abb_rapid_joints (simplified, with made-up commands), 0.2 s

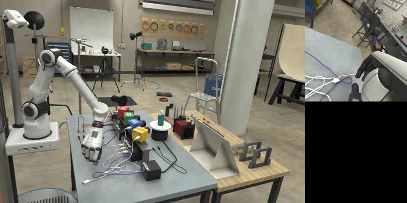R joints 33 16 124 -66 57 105, 380 -360 78, 0 2 -100, -43 -90 -2, 7, tips 24 46 155, 25 88 157, 9 61 105, -14 57 94, -31 55 84. Torso joints 509. Base. Camera 189 -1510 836, 38 87 -31, 92 -38 8
MoveAbsJ [33.2,15.7,124.0,-66.3,56.8,105.0], v10, fine, tool0;
g_MoveTo 7.1;
Set_thumb [24.1,46.1,154.9];
Set_index [25.0,87.6,156.5];
Set_middle [9.1,61.5,105.1];
Set_ring [-14.0,56.9,94.1];
Set_little [-30.6,55.5,84.4];
Set_torso [508.9];
Set_base [0.0,0.0,0.0];

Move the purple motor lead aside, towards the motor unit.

MoveAbsJ [37.3,17.5,123.0,-69.3,53.6,105.8], v200, fine, tool0;
g_MoveTo 7.3;
Set_thumb [24.1,46.2,155.0];
Set_index [24.8,87.8,156.6];
Set_middle [8.9,61.5,104.5];
Set_ring [-14.1,57.0,94.3];
Set_little [-30.2,55.5,84.4];
